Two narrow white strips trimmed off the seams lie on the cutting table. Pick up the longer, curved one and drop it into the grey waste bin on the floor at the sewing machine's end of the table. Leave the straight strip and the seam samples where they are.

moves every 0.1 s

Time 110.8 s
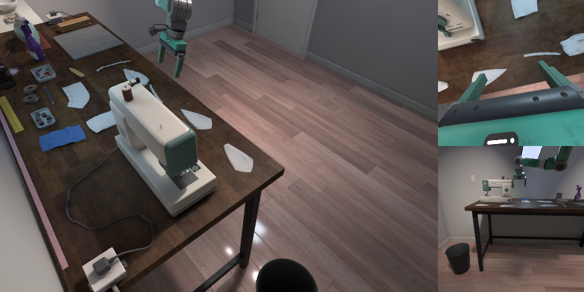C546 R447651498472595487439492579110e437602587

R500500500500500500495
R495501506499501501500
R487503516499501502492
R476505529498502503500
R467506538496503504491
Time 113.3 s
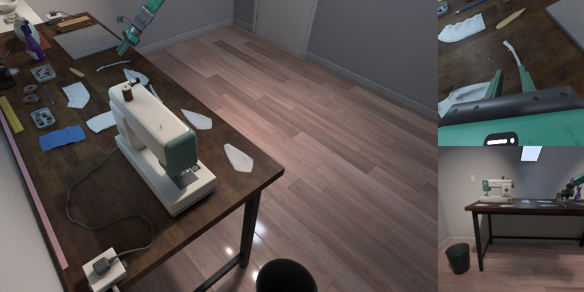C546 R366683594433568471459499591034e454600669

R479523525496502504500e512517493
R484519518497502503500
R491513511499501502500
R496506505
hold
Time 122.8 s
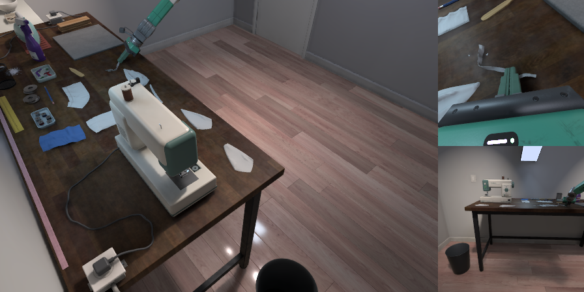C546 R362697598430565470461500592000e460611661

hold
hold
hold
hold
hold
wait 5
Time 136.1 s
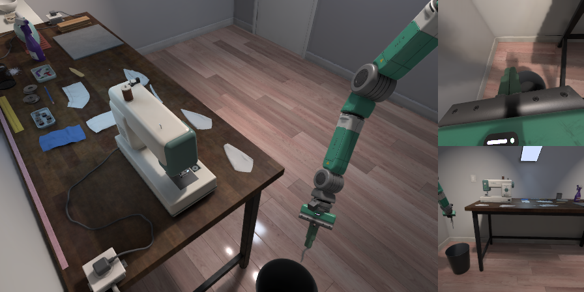C546 R572737354469567433413509549000e621631440

R505526501505500501500
R503520501504500501500
R501512501
hold
hold
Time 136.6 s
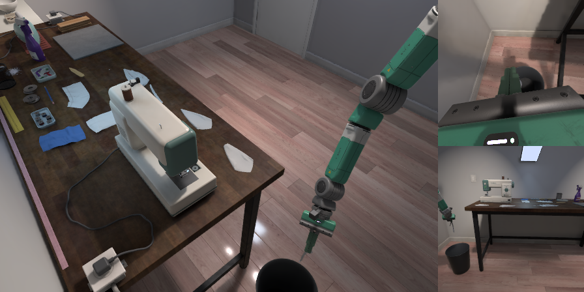C546 R574746355468570436413506549000e623633428

hold
hold
hold
hold
hold
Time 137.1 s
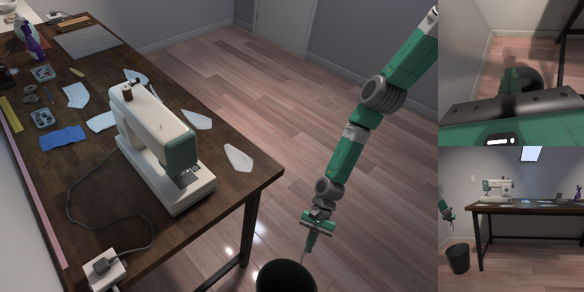C546 R574746355468570436413506549000e623633429

R500501500
R500505500e497504501
R501510500e497509501
R500515500e499515502
R500519499e500519500
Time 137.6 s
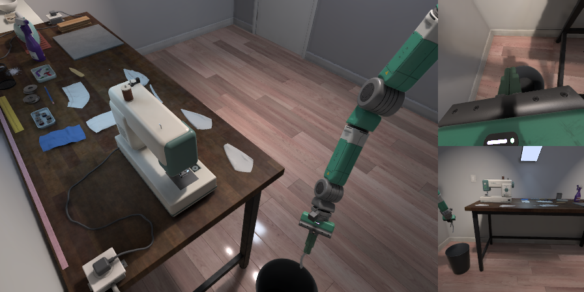C546 R574749355468570436413505549000e623636429

R500524499e500522496
R500528500e500523489
R500527500e500523490
R500526500e500522493
R499524501e500523498
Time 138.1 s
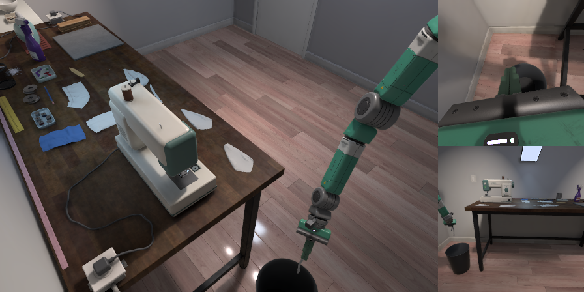C546 R574761354468570436413506549000e623647425

R500523500e500523500
R500523500e500523500
R500522500e500523503
R500522500e500523502
R500522500e500523502
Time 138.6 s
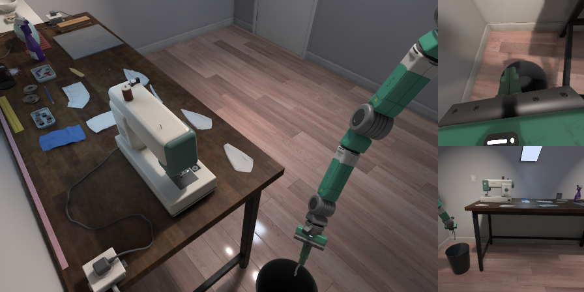C546 R574774355468570436413506549000e623659425

R500523500e500522499
R500524500e500522497
R500523500e500522499
R500523500e500522499
R500521500e500523502
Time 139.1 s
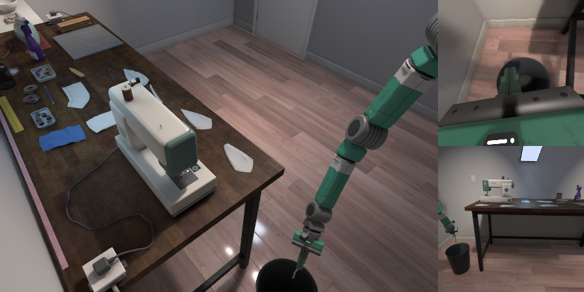C546 R574784354468570436413506549000e623670425

R500522500e500522501
R500522500e500522500
R500523500e500522499
R500521500e500522502
R500522500e500522501
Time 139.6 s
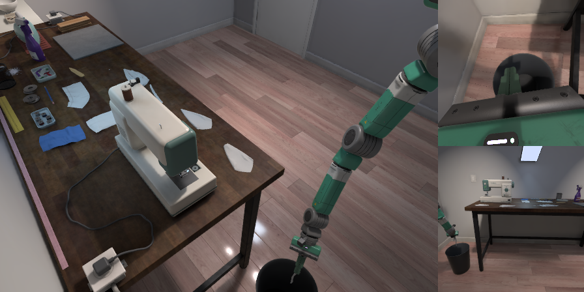C546 R574796354468570436413506549000e623681425

R500522500e500523502
R500523500e500523500
R500523500e500523500
R500521500e500523503
R500518500e500523510
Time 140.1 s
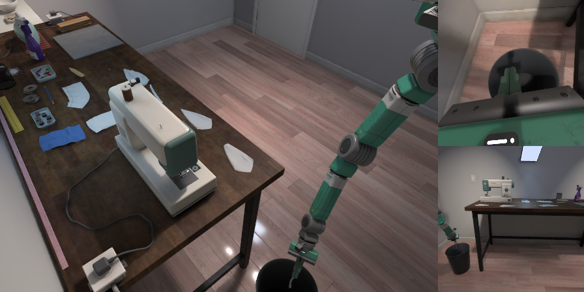C546 R574807354468570436413506549000e623693426

R500513501e499519512
R499509500e499512507
Re500505502
hold
R501500501
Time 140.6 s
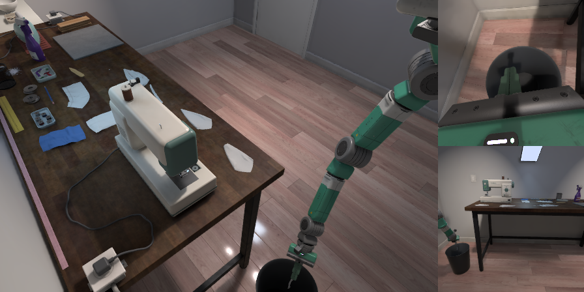C546 R573811354468570436413505549000e623698429

hold
hold
hold
hold
hold
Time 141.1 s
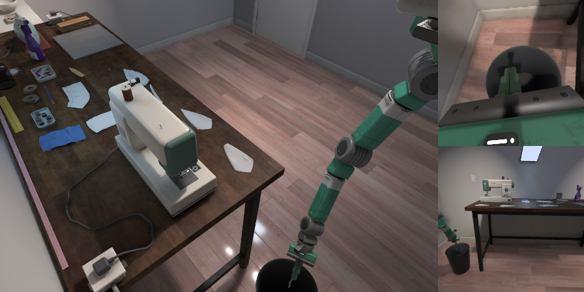C546 R574811355468570436413506549000e623698429

R500500500500500500526
hold
hold
hold
R499498500500500500510
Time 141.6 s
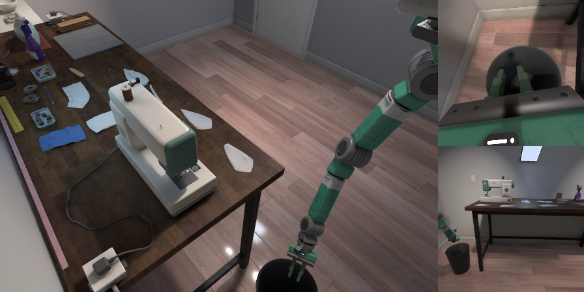C546 R574811355468570436413506549026e623698429

R499493500
R499487501500500500513
R501480503
R503473506499499499521
R506467511
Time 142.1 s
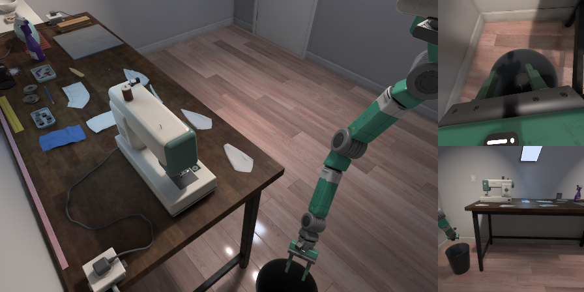C546 R573805355468570436413505549060e621696441

R509466516
R510471517499499499500
R508479513
R503489507
R501497502500500499500
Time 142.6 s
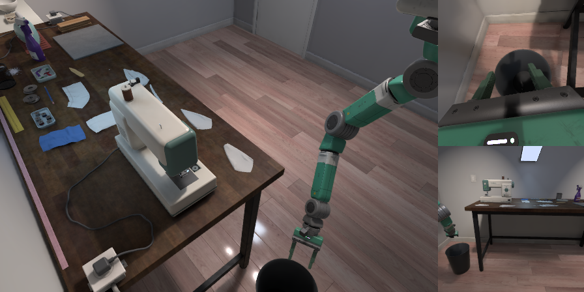C546 R577791362470570435413507548070e619691459

hold
hold
R499500500
hold
hold
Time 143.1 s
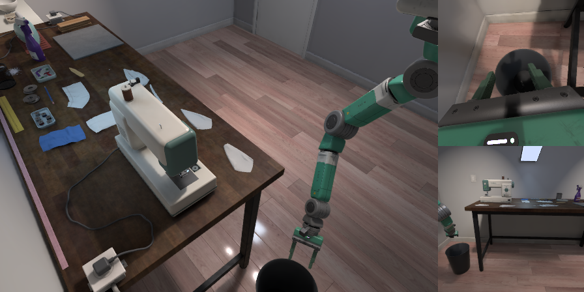C546 R577791362470570435413508548070e618690459

hold
hold
hold
hold
hold
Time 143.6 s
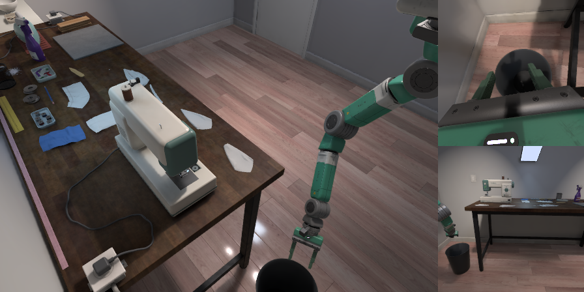C546 R577791362470570435413508548070e618690459

done
